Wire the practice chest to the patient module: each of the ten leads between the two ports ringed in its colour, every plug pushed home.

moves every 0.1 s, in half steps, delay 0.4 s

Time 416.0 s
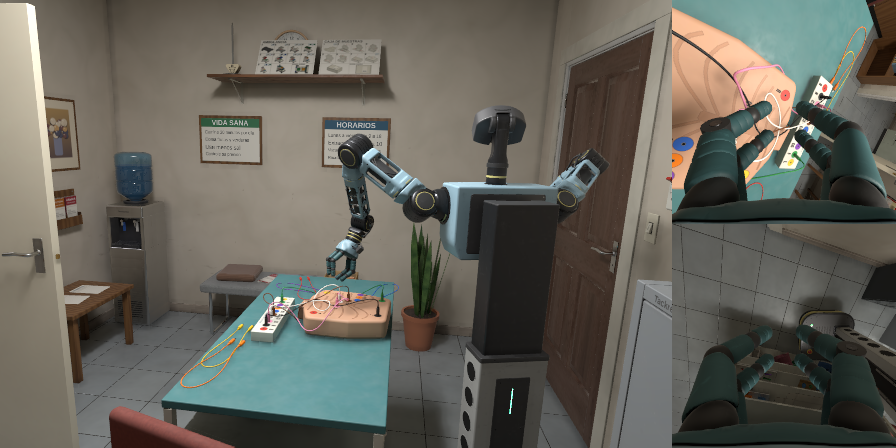C512 R699630682510599500512498401024t518480631i519520631m481520631r481480631e733521644 L505626628458584467420448469024t519520631i519480631m481480631r481520631e519514609

B523491512
B532488516
B540485520
B547482523
B552480526
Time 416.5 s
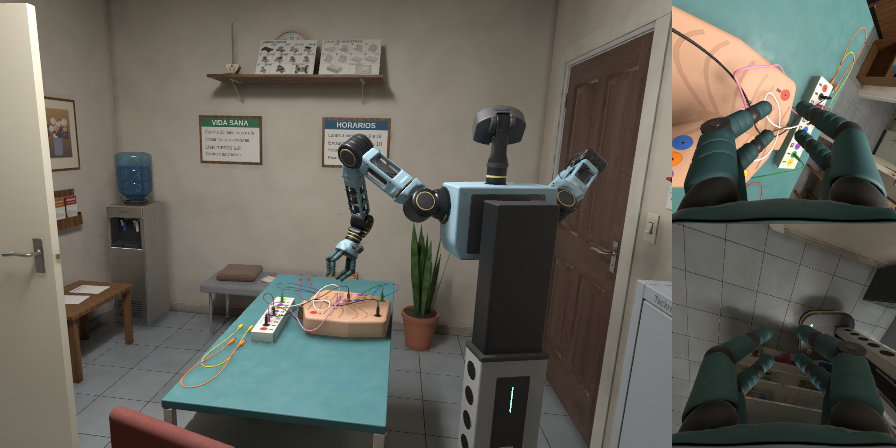C512 R698630685510599500514499401024t518480631i519520631m481520631r481480631e733521648 L505626629458584466421448468024t519520631i519480631m481480631r481520631e519514610

B555479528
B556479529
B556479529
B555480528
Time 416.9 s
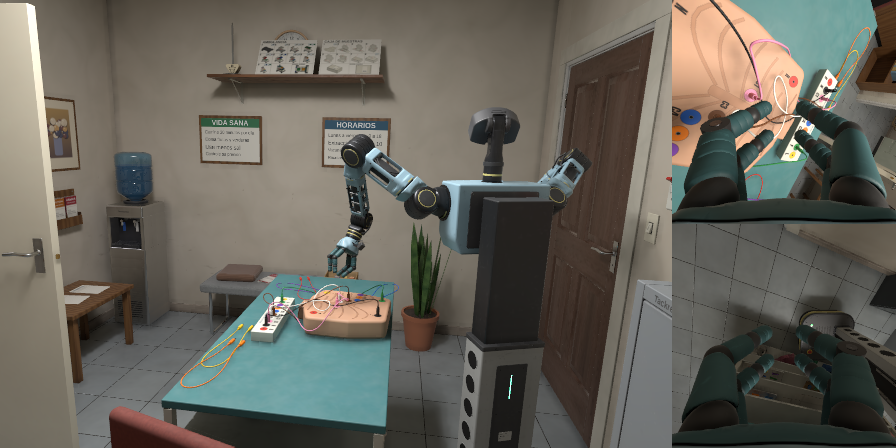C512 R696630709510599500520498402024t518480631i519520631m481520631r481480631e733522670 L507626641460584464423448463024t519520631i519480631m481480631r481520631e522514621

B551481526
B546483524
B540485521
B532487517
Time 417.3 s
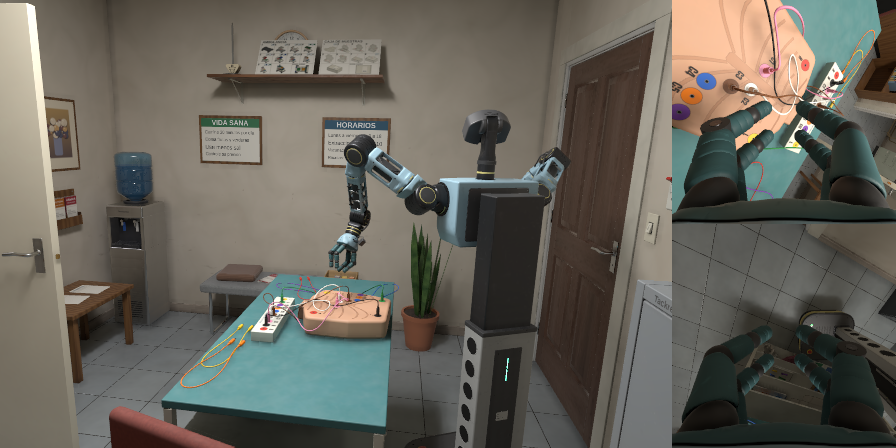C512 R690630739510599501528498404024t518480631i519520631m481520631r481480631e730521703 L508626655463584460426448457024t519520631i519480631m481480631r481520631e524514636

B523490512
B514495507
hold
hold
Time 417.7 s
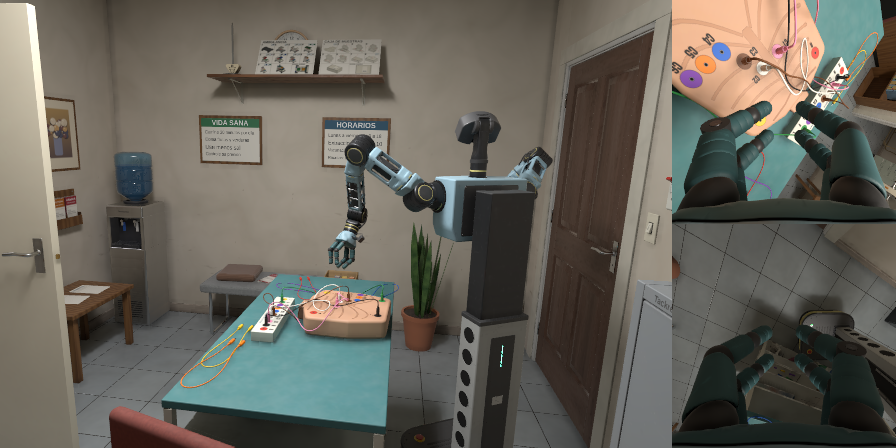C512 R684631763510599502535498406024t518480631i519520631m481520631r481480631e725521731 L507626667466584458429448452024t519520631i519480631m481480631r481520631e525514649

hold
hold
hold
hold
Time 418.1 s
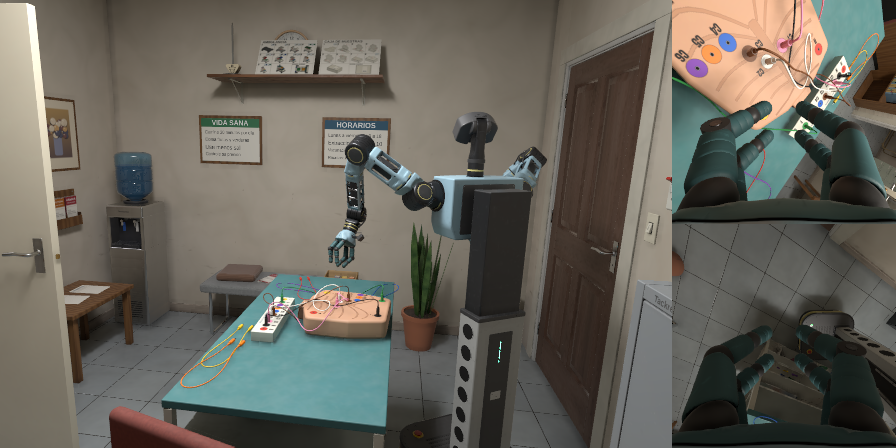C512 R682631769510600502536498407024t518480631i519520631m481520631r481480631e724521740 L507626670467584457430448451024t519520631i519480631m481480631r481520631e525513653

Le486516475
Le469540438
Le458566414
Le459582408
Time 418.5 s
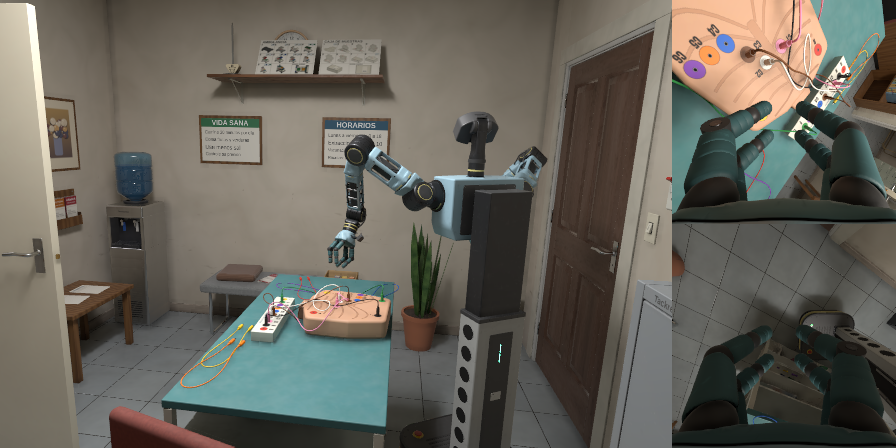C512 R681630768510599502536498407024t518480631i519520631m481520631r481480631e723521740 L507626669467584457430448451024t519520631i519480631m481480631r481520631e525514653

Le467590415
Le475592426
Le483588438
Le490580453
